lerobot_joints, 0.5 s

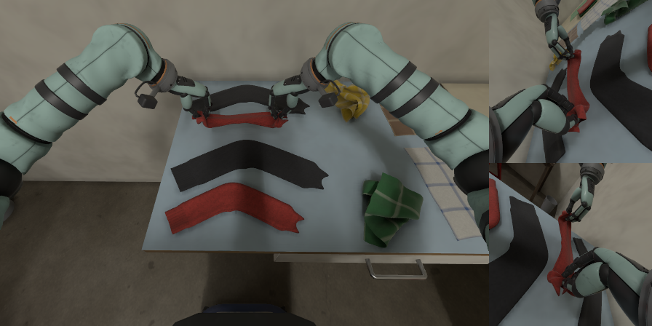R joints 80 48 -42 88 107 -85 12, 618 -91 222, 1 0 -100, 47 88 0, 0, tips 13 38 102, 19 47 105, 2 46 104. L joints 78 51 -41 89 108 -85 10, 616 112 221, 1 1 -100, -46 89 0, 0, tips 15 -38 102, 17 -49 105, 4 -45 103. Torso joints 128. Base. Head 0 38. Camera 229 0 567, 58 0 -82, 0 -100 0
{"right_j1.pos": 80.1, "right_j2.pos": 47.8, "right_j3.pos": -42.2, "right_j4.pos": 87.8, "right_j5.pos": 106.6, "right_j6.pos": -84.8, "right_j7.pos": 12.2, "right_grip.pos": 0, "right_thumb_x.pos": 12.5, "right_thumb_y.pos": 38.1, "right_thumb_z.pos": 101.8, "right_index_x.pos": 19.1, "right_index_y.pos": 47.1, "right_index_z.pos": 104.7, "right_middle_x.pos": 1.9, "right_middle_y.pos": 46.2, "right_middle_z.pos": 104.0, "left_j1.pos": 78.3, "left_j2.pos": 50.6, "left_j3.pos": -41.0, "left_j4.pos": 88.9, "left_j5.pos": 108.5, "left_j6.pos": -85.1, "left_j7.pos": 10.1, "left_grip.pos": 0, "left_thumb_x.pos": 14.6, "left_thumb_y.pos": -37.8, "left_thumb_z.pos": 101.6, "left_index_x.pos": 17.5, "left_index_y.pos": -49.1, "left_index_z.pos": 105.3, "left_middle_x.pos": 4.2, "left_middle_y.pos": -44.6, "left_middle_z.pos": 103.3, "t1.pos": 127.7, "forward.pos": 0.0, "left.pos": 0.0, "turn_left.pos": 0.0, "pan.pos": -0.1, "tilt.pos": 38.0}

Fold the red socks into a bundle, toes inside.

{"right_j1.pos": 77.5, "right_j2.pos": 53.9, "right_j3.pos": -42.7, "right_j4.pos": 104.0, "right_j5.pos": 105.8, "right_j6.pos": -84.1, "right_j7.pos": 23.3, "right_grip.pos": 0, "right_thumb_x.pos": 16.7, "right_thumb_y.pos": 61.5, "right_thumb_z.pos": 87.9, "right_index_x.pos": 16.6, "right_index_y.pos": 27.0, "right_index_z.pos": 94.6, "right_middle_x.pos": 3.5, "right_middle_y.pos": 37.5, "right_middle_z.pos": 99.4, "left_j1.pos": 74.3, "left_j2.pos": 58.2, "left_j3.pos": -40.2, "left_j4.pos": 105.1, "left_j5.pos": 108.9, "left_j6.pos": -83.8, "left_j7.pos": 19.0, "left_grip.pos": 0, "left_thumb_x.pos": 16.6, "left_thumb_y.pos": -60.8, "left_thumb_z.pos": 88.4, "left_index_x.pos": 16.5, "left_index_y.pos": -27.0, "left_index_z.pos": 94.4, "left_middle_x.pos": 4.3, "left_middle_y.pos": -38.1, "left_middle_z.pos": 99.7, "t1.pos": 127.6, "forward.pos": 0.2, "left.pos": 0.2, "turn_left.pos": 0.0, "pan.pos": 0.1, "tilt.pos": 38.0}
